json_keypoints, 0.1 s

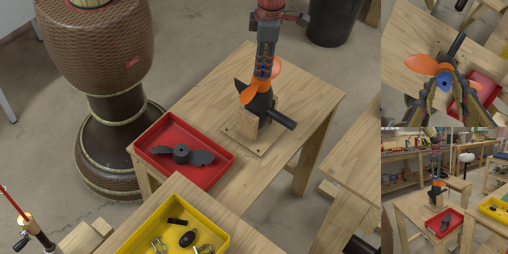R 635 148 295, 0 0 -100, 63 -78 0, 31. Camera 1144 -529 1162, -46 37 -81, 67 74 -4
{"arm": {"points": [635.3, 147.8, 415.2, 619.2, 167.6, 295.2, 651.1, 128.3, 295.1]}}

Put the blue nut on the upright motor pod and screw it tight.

{"arm": {"points": [634.7, 148.1, 415.4, 620.9, 176.4, 295.4, 650.0, 120.6, 295.4]}}
